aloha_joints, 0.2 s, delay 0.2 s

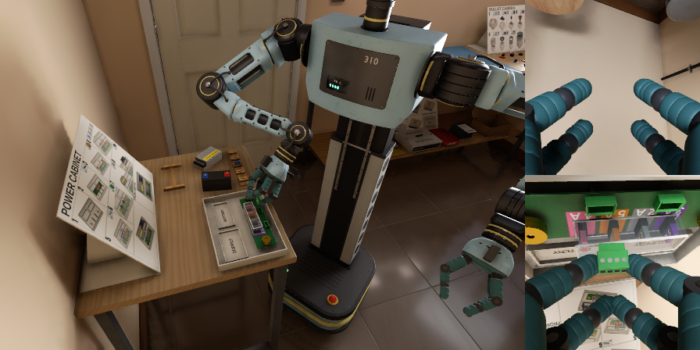R joints 55 37 -103 130 6 -103 37, 384 -122 88, 67 -20 -71, 45 88 17, 15, tips 19 -15 129, 19 16 130, -19 5 130, -19 -5 130. L joints 102 117 -128 127 57 -23 -76, 423 412 151, 76 -13 -64, 17 99 0, 30, tips 19 23 131, 19 -23 131, -19 -24 131, -19 23 131. Torso joints 767. Base. Camera 920 290 733, -62 -45 -64, -60 80 2
[1.778, 2.041, -2.233, 2.222, 0.987, -0.394, -1.319, 0.27, 0.019, 0.023, 0.131, 0.019, -0.023, 0.131, -0.019, -0.024, 0.131, -0.019, 0.023, 0.131, 0.967, 0.648, -1.797, 2.273, 0.111, -1.800, 0.654, 0.13, 0.019, -0.015, 0.129, 0.019, 0.016, 0.130, -0.019, 0.005, 0.130, -0.019, -0.005, 0.130, 0.767, 0.000, 0.000, 0.000]

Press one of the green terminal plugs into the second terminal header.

[1.777, 2.039, -2.233, 2.220, 0.990, -0.393, -1.321, 0.27, 0.019, 0.023, 0.131, 0.019, -0.023, 0.131, -0.019, -0.024, 0.131, -0.019, 0.023, 0.131, 0.929, 0.632, -1.835, 2.235, 0.056, -1.770, 0.679, 0.00, 0.019, 0.012, 0.114, 0.019, -0.025, 0.101, -0.019, -0.032, 0.097, -0.019, 0.033, 0.098, 0.767, 0.000, 0.000, 0.000]
